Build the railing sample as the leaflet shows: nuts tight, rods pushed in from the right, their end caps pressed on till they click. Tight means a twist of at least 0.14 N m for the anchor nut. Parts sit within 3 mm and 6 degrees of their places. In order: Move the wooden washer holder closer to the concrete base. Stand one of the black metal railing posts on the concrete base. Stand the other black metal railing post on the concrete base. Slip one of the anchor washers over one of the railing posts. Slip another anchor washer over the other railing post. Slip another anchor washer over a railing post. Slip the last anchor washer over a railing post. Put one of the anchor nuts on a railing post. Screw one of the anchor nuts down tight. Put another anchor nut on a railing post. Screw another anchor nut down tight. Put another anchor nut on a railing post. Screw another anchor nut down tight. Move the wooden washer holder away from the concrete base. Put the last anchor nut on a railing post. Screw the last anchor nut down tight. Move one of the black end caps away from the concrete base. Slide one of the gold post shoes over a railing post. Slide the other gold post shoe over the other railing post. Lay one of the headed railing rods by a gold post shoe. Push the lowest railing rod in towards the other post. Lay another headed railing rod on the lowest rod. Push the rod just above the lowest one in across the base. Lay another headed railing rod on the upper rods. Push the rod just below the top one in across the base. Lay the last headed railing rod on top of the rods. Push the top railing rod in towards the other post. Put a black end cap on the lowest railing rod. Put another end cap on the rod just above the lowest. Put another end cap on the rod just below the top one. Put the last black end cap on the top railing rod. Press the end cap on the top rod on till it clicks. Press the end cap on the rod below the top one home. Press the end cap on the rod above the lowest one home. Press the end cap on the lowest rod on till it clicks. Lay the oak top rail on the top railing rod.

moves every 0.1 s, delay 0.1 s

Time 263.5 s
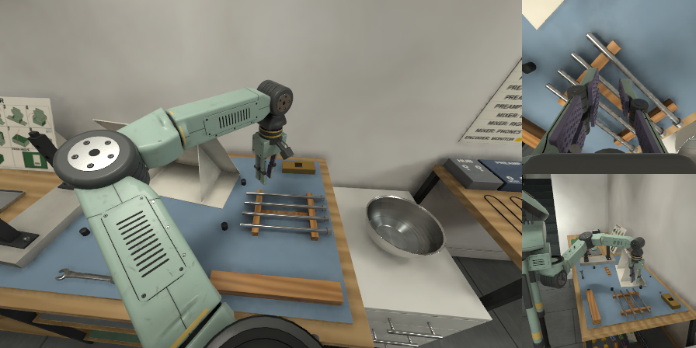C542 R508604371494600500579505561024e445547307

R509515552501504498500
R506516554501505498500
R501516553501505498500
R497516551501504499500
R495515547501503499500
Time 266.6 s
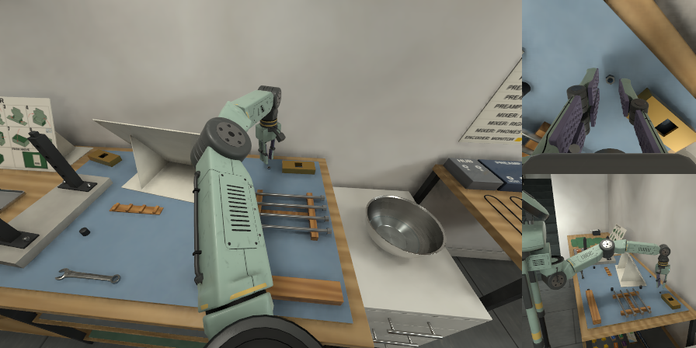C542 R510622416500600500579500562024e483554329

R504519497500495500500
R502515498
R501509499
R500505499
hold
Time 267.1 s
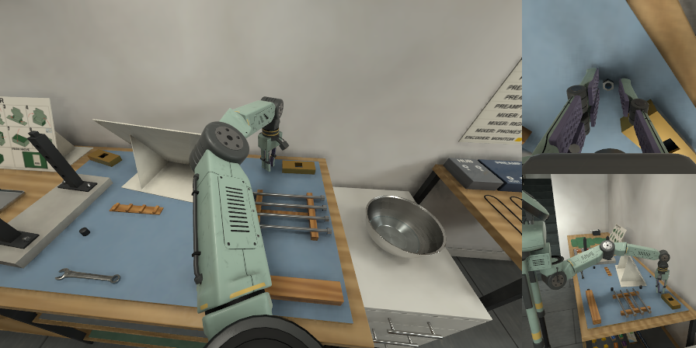C542 R512630414500600500572500569024e482556330

R500500500
R500499500500500500476
hold
R500500500
hold
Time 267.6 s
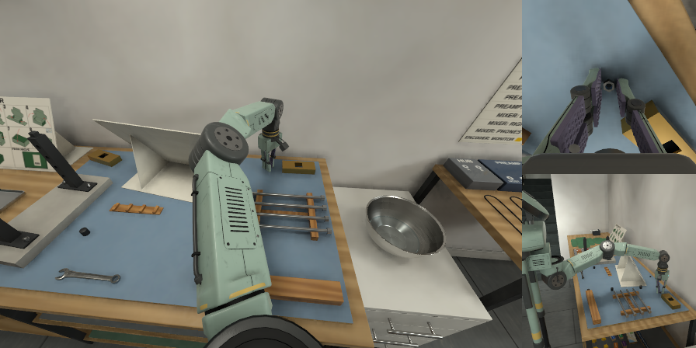C542 R511630414500600500572500569015e482556330

hold
hold
hold
hold
hold
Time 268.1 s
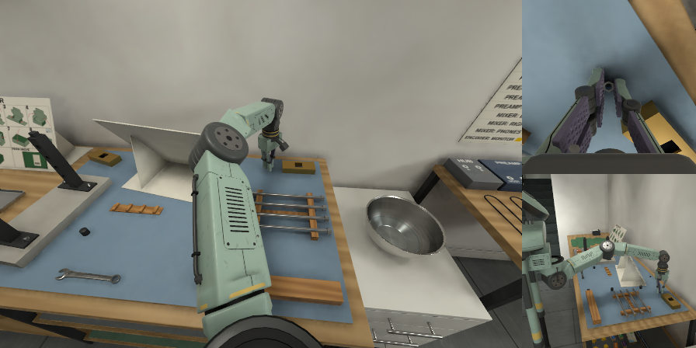C542 R512630414500600500572500569011e482556330

hold
R500494500
R500486500
R500475500
R500466500
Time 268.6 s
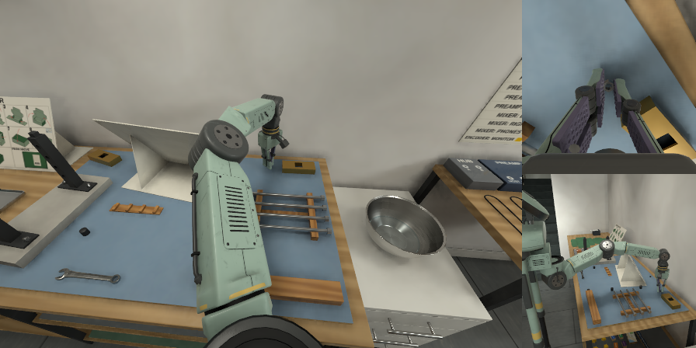C542 R511627414500600500572500569011e482555330

R500459500
R500455500
R500456500
R500461500
R501468500
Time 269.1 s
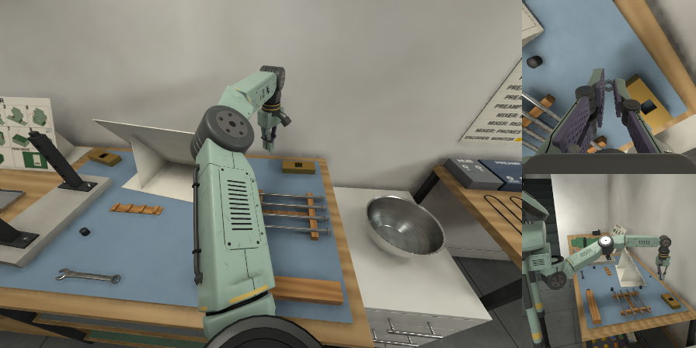C542 R511603414500600500572500569011e485547328

R500475500
R500483500
R500490500
hold
R500499500
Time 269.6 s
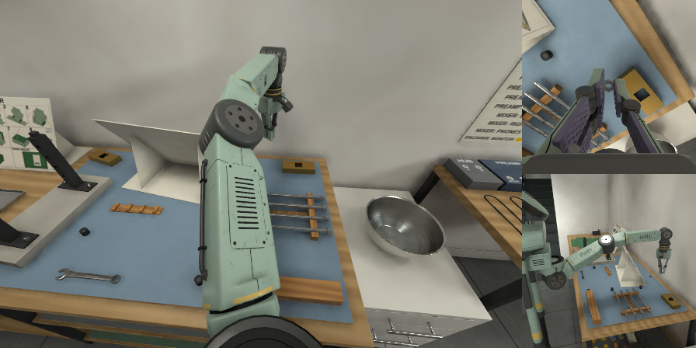C542 R512593414500600500572500569011e489544327

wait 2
B500501500
B500503500
B500505500
B501508500
B501511500
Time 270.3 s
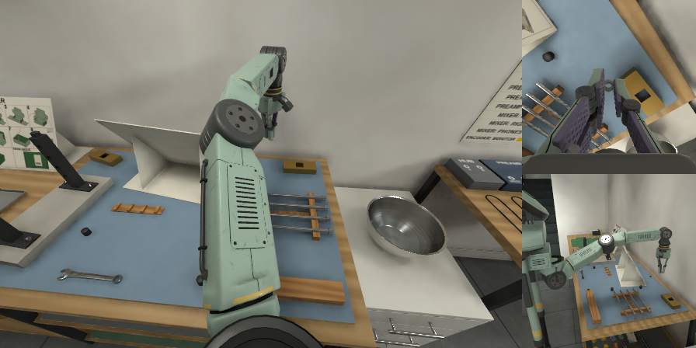C542 R512593414500600500572500569011e490544327

B501514500
B501517500
B501519500
B501521500
B501524500
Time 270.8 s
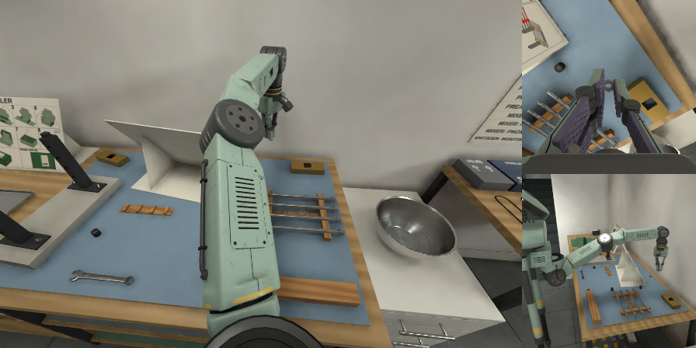C542 R512593414500600500572500569011e490544327

B502526500
B502529500
B502531500
B502532500
B502534500
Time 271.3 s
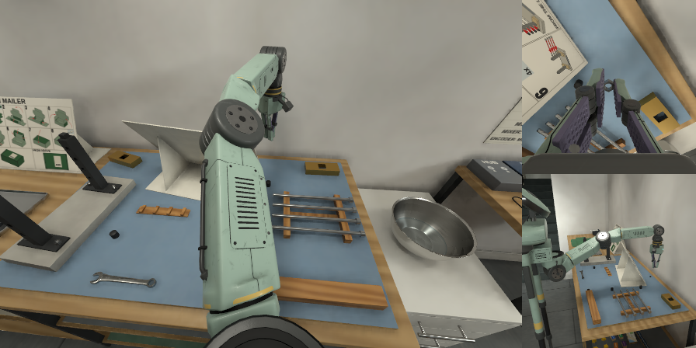C542 R511593414500600500572500569011e491544327

B502537499
B503539499
B503540500
B502541500
B502542500
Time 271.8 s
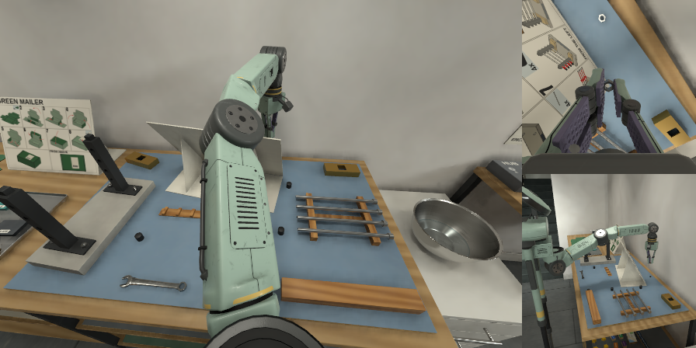C542 R511593414500600500572500569011e492544327

B503543500
B503544500
B503544500
B503545500
B503544500
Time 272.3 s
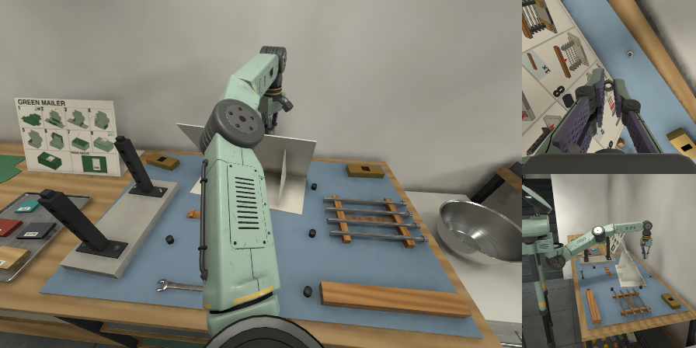C542 R511593414500600500572500569011e489544328

B502545500
B503546499
B503545500
B503544500
B502543500
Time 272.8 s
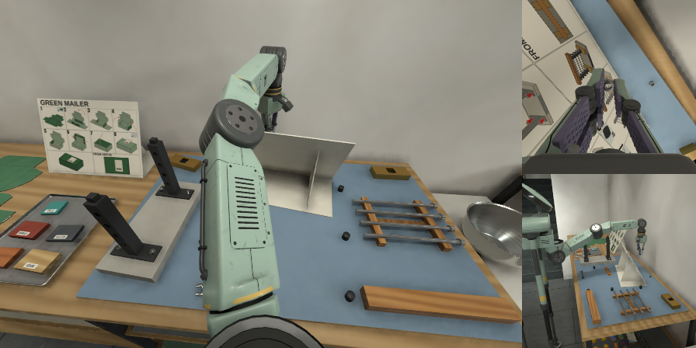C542 R511593414500600500572500569011e492544327

B502543500
B503542500
B503541500
B503540499
B502539500
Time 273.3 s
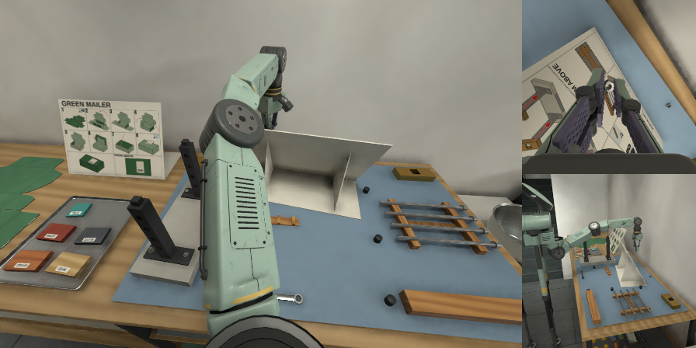C542 R512593414500600500572500569011e491544327

B502537500
B502534500
B502534500
B502531500
B502529500
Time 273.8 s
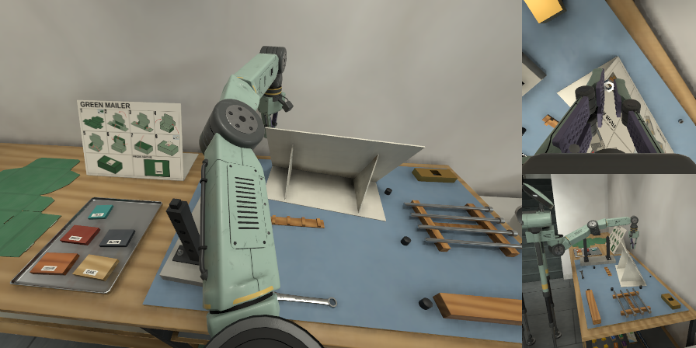C542 R512593414500600500572500569011e491544327

B502527500
B502525500
B501522500
B501519499
B501517499
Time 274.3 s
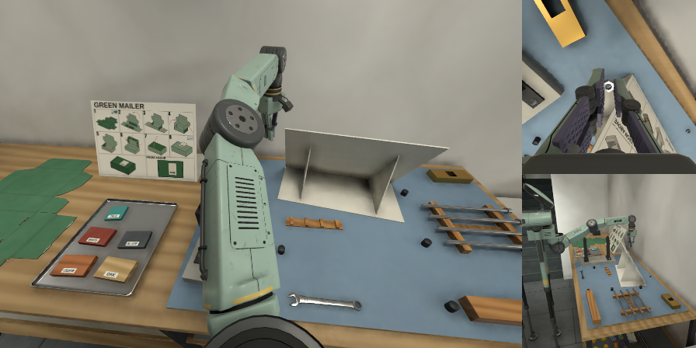C542 R512593414500600500572500569011e490544327

B501514500
B501512500
B501509500
B500506500
hold
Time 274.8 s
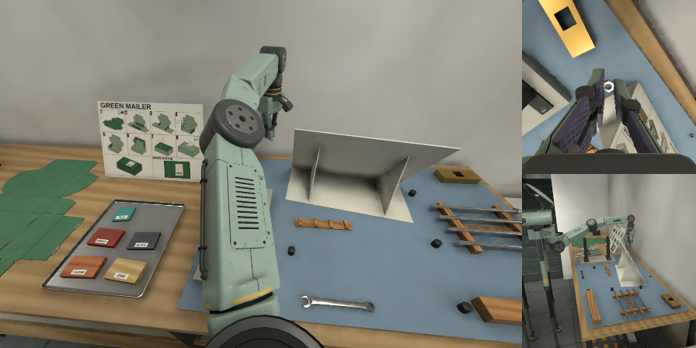C542 R512593414500600500572500569011e490544327

hold
hold
hold
hold
R499501501500495499500
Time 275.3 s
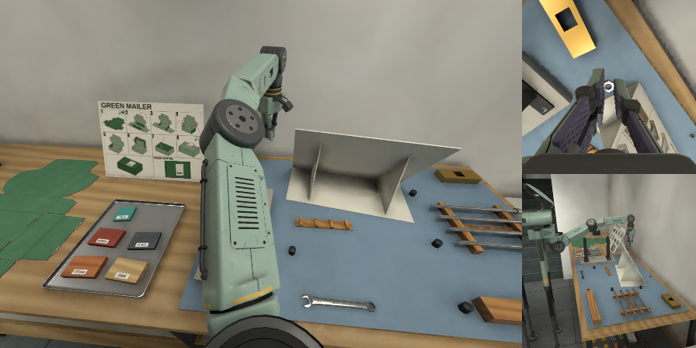C542 R512593414500600500572500569011e489544328

R497502501501490499500
R496502501501486498500
R495502502501483497500
R496503501500482497500
R497504499500482497500
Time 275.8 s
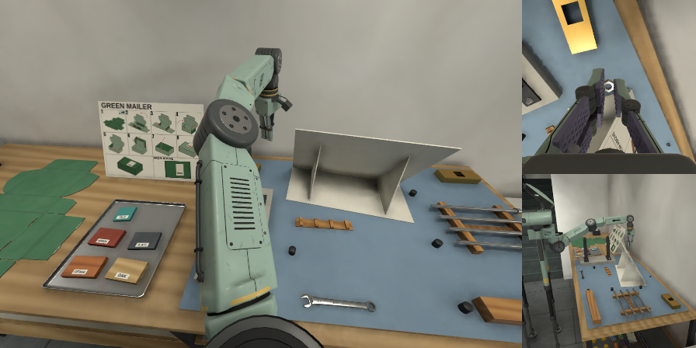C542 R510594415503600502554497584011e487544327

R497503498499482497500
R497503497499481497500e488501498
R499504496499481497500
R500504495498482497500
R501503494497483497500
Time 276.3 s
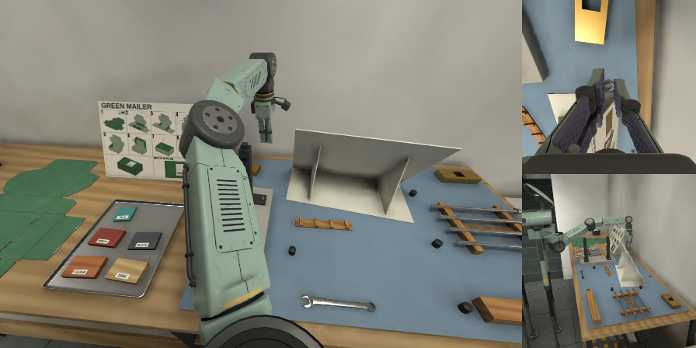C542 R509596413508600502521496598011e481544325

R501504492497482497500e489500497
R502504491497482498500e487503497
R502504491496483498500e489503497
R503505489495483498500e489504498
R503505488495483498500e488503497
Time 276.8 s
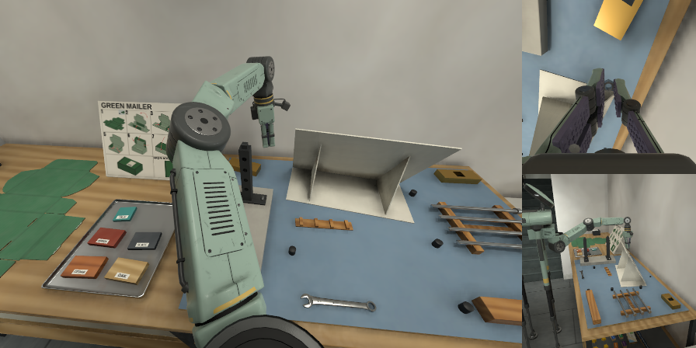C542 R510598409512599499487503599011e475544324

R504505487495482498500e488503497
R504505486494482499500e488505496
R505506484494482500500e488504496
R505506483494483500500
R505506481493483500500e489503496
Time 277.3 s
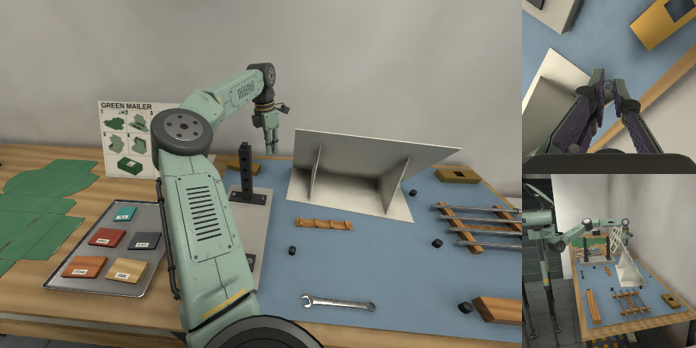C542 R512601401515599494455512588011e468546322

R505505480493483501500e489504496
R504507479493483502500
R505507478493484503500e490501495
R504507477493483504500e489503495
R503507476494483504500e489501494
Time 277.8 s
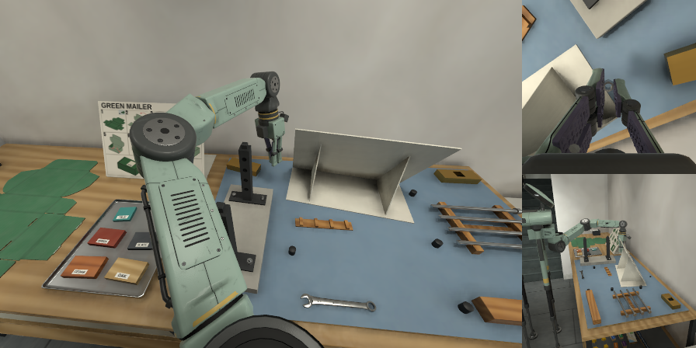C542 R515605389514598487429520567011e462546319

R501508474494484505500e487503493
R500508473495484506500e488502494
R499508473496484507500e488500492
R498508473497484508500e488501492
R495508473498484509500e487502491
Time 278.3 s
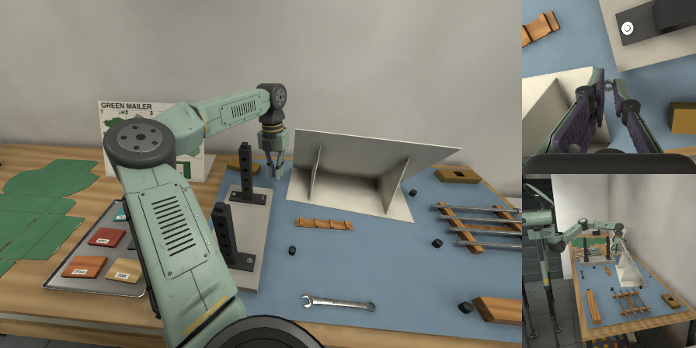C542 R515609376509598482411516543011e455547315

R493508473500484510500e485503490
R491508476503485510500e485502489
R490507479506486509500e485503489
R489506483508487508500e485503488
R488505487510487508500e484506488
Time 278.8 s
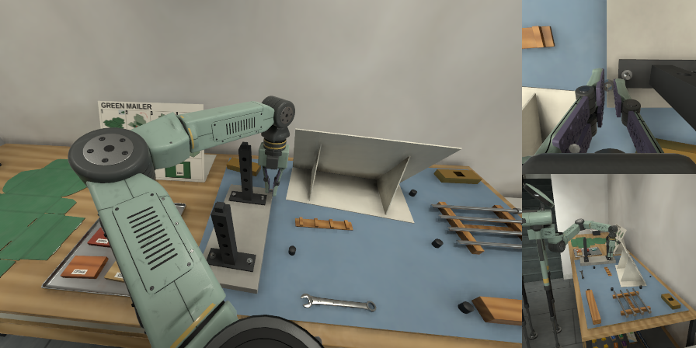C542 R510613362496599489401497513011e447548309

R490503491509489506500e488503490
R493501495508493504500
R496500497505496502500
R498500499
hold
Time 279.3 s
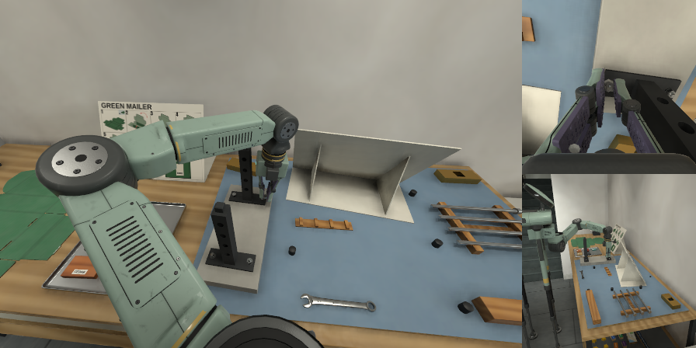C542 R506614358488599502401488497010e441548303

R500501500500500500500
hold
R500500500
R500500501
R498503504
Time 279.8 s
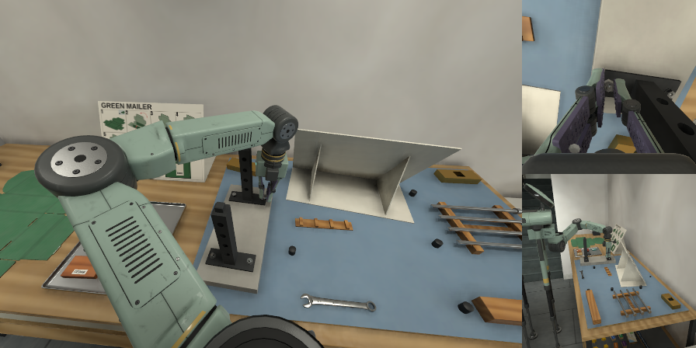C542 R506615358488599502401488497010e441548303

R496507508
R496508509500501500500
R496508508
R498508504
R499507502
